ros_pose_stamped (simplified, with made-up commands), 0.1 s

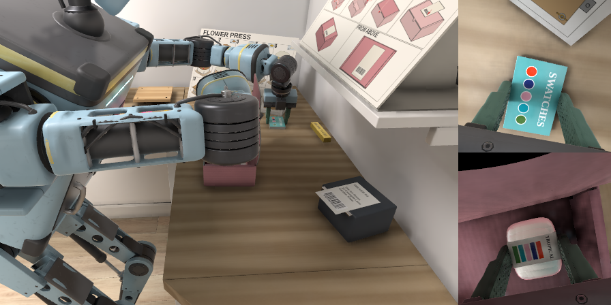R 411 115 38, 21 0 -98, 3 -100 0, 54. L 563 432 16, 0 21 -98, 100 -1 0, 55. Base. Camera 406 -615 517, -1 85 -53, 100 3 2
right_pose: {position: {x: 0.4108, y: 0.1145, z: 0.0380}, orientation: {x: 0.994, y: 0.015, z: 0.105, w: 0.001}}
right_gripper: {position: 0.0538}
left_pose: {position: {x: 0.5630, y: 0.4319, z: 0.0158}, orientation: {x: -0.705, y: -0.701, z: -0.075, w: 0.074}}
left_gripper: {position: 0.0553}
base: {forward: 0.0000, left: 0.0000, turn_left: 0.000}

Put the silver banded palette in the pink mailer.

right_pose: {position: {x: 0.4110, y: 0.1146, z: 0.0233}, orientation: {x: 0.994, y: 0.015, z: 0.106, w: -0.001}}
right_gripper: {position: 0.0692}
left_pose: {position: {x: 0.5629, y: 0.4320, z: 0.0159}, orientation: {x: -0.706, y: -0.701, z: -0.075, w: 0.074}}
left_gripper: {position: 0.0523}
base: {forward: -0.0001, left: 0.0000, turn_left: 0.000}
